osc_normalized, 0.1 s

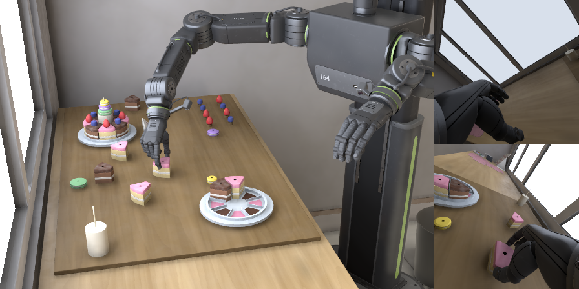R 572 -253 52, -8 16 -98, 89 46 0, 26, tips 12 13 104, 13 66 105, 5 37 56, -8 33 51, -17 33 46. L 543 330 271, 37 2 -93, -93 -5 -37, 60, tips 13 -3 105, 17 -76 105, 4 -75 105, -10 -76 102, -23 -77 91. Base. Camera 1438 951 803, -60 -68 -43, -74 67 -1

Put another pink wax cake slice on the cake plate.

[0.000, 0.000, 0.000, 0.000, 0.000, 0.000, 0.73, 0.000, 0.000, 0.000, 0.000, 0.000, 0.000, 0.000, 0.000, 0.000, 0.000, 0.000, 0.000, 0.000, 0.000, 0.000, 0.000, 0.000, 0.000, 0.000, 0.000, 0.000, -0.48, 0.000, 0.000, 0.000, 0.000, 0.000, 0.000, 0.000, 0.000, 0.000, 0.000, 0.000, 0.000, 0.000, 0.000, 0.000, 0.000, 0.000, 0.000]
